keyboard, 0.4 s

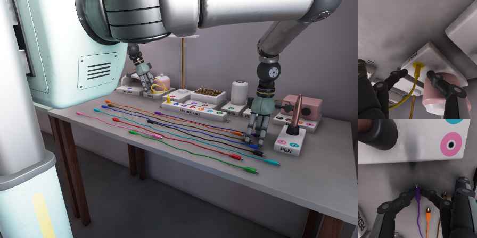R 299 383 765, -1 100 -2, -52 -2 -85, 7, tips 0 -13 144, 23 89 140, 0 12 146, -23 83 143. L -159 342 1276, 40 91 -6, -9 11 99, 40, tips 0 30 145, 23 -102 130, 0 -28 147, -23 -103 129. Base. Camera 1180, 0 39 92, 100 1 0

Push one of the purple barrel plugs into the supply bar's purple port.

R> x7 ring 0 -1 1 L> a22 r61 x1
